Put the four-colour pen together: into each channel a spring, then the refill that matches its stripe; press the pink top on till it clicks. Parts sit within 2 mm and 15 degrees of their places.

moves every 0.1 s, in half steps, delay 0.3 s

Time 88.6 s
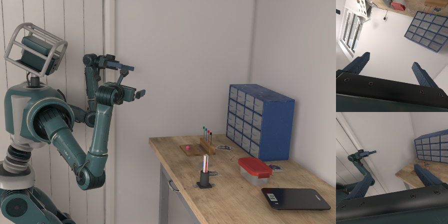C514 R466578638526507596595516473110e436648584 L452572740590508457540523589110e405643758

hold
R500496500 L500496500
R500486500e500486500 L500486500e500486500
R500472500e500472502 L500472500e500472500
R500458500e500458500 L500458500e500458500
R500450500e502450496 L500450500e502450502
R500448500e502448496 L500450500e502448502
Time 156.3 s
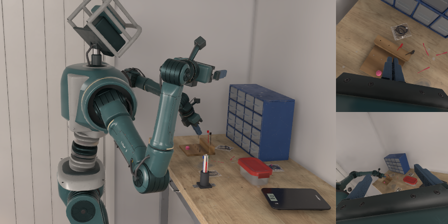C514 R532544558544507589588516455110e492614510 L544644729549582529551501414003e454584751

L501458428500540500500
L499478417500540500500
L498494411499540502500
L498498411499538502500e526496491
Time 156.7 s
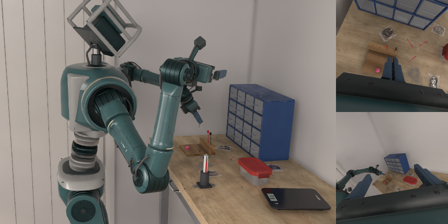C514 R531544558544507589588516455110e492614510 L544631719555582515525501403003e452579753

L497500408500538500500e530496489
L499500410500538500500e531498487
L496502410500540500500e533500487
L496502410500540500500e536500483
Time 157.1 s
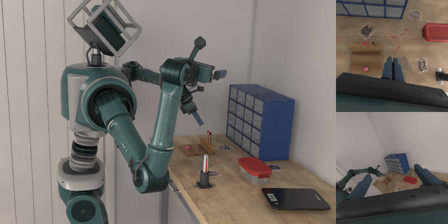C514 R532544558544507589588516455110e492614510 L543629700557582500497502400003e457579751

L496502410500538500500e540500481
L497500408499538502500e542500478
L496500410499538502500e543500476
L495500412500540500500e543500473
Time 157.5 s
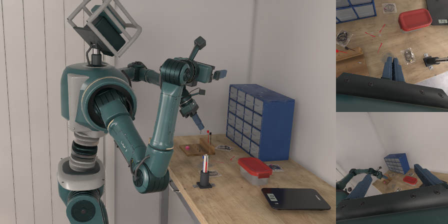C514 R532544558544507589588516455110e492614510 L542630681554583484469502405003e464579747

L496500410500540500500e545500470
L496500410500540500500e545502466
L496500410500538500500e546502461
L495500412500538500500e546500459
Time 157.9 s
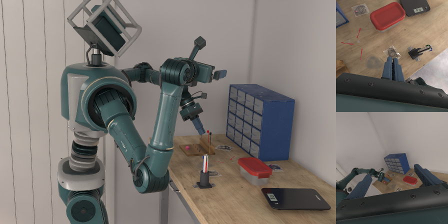C514 R532544558544507589588516455110e492614510 L541630662547583470444502417003e473579741

L495500412500538500500e545502456
L496502417498536499500e542504453
L497506434498528499500
L497508454500516500500
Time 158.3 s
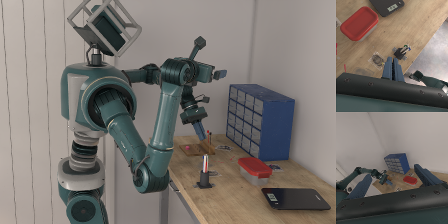C514 R532544558545507589588516455110e492614510 L540630644537583459423503436003e483579732

L499506477500506500500
hold
hold
hold
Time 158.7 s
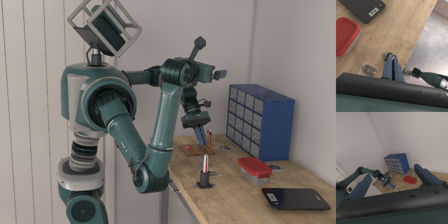C514 R532544558544507589588516455110e492614510 L540631633531583454415503447003e488580725

hold
L508498481506500502500
L518498464513500502500
L521502451515500503500
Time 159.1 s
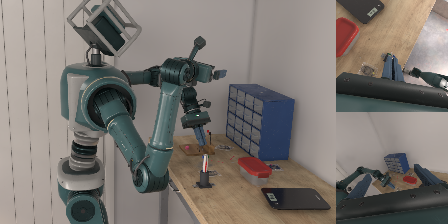C514 R532544558544507589588516455110e492614510 L540631633531583453415503447003e488580725

L521508456513500502500
L511510474509500501500
L504512491
L502514501
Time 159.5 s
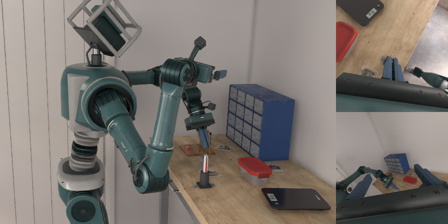C514 R532544558545507589588516455110e492614510 L544632625530587461415506448003e495578714

L499514502
hold
L500504500
hold
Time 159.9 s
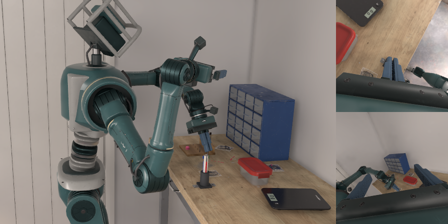C514 R532544558544507589588516455110e492614510 L544634624530588463415507448003e496579712

hold
L498500503
L497502508
L498504511
L497504508
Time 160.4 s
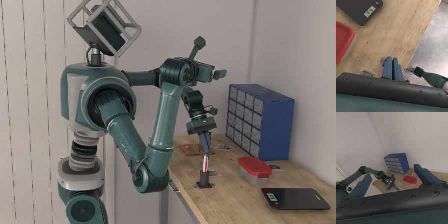C514 R532544558544507589588516455110e492614510 L544635624530588463415506448003e496579712

L499504504
L499502502
hold
hold
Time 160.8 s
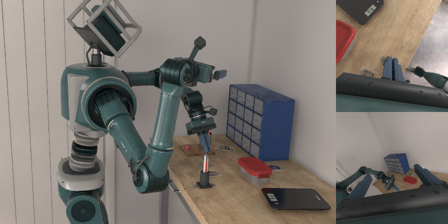C514 R532544558544507589588516455110e492614510 L544636625530588463415507448003e495579713

L500504500500500500509
L501510503
L501512503
L501508503500500500509
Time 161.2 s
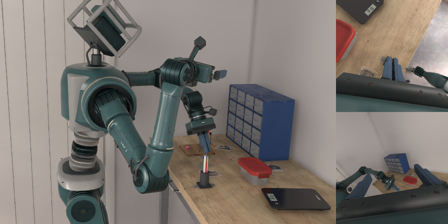C514 R532544558544507589588516455110e492614510 L543636626530588463415507448004e495580714

L499504502
hold
hold
hold
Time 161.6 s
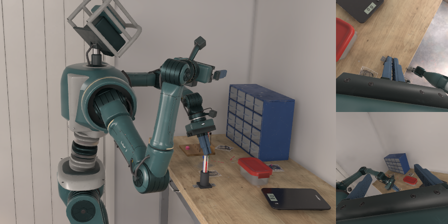C514 R532544558544507589588516455110e492614510 L543638626530588463415506448004e495581714

L500500500500500500516
hold
hold
hold
